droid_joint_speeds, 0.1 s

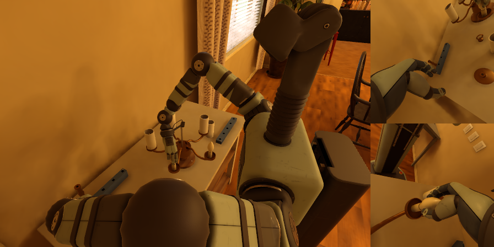R joints 128 15 4 103 -24 -44 -112, 417 -150 961, 1 0 -100, -49 87 0, 25, tips 12 20 104, 20 57 105, 5 59 105, -8 34 52. L joints 151 28 1 104 -7 -26 -58, 524 239 1090, -1 1 -100, -71 71 2, 42, tips 13 -12 104, 20 -66 106, 5 -67 106, -8 -34 55. Torso joints 792. Base. Camera 177 440 1642, 23 -77 -60, -96 -27 -2

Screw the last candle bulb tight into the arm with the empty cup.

[0.30, 0.46, -0.04, 0.79, 0.26, 1.51, 1.12, 0.88, 0.011, 0.010, -0.004, 0.000, 0.000, 0.000, -0.001, -0.013, -0.008, 0.000, 0.000, -0.016, -0.01, -0.01, 0.01, -0.01, 0.00, 0.00, 0.01, 0.48, 0.000, 0.000, 0.000, 0.000, 0.000, 0.000, 0.000, 0.000, 0.000, 0.000, 0.000, 0.000, 0.000, 0.000, 0.000, 0.00]
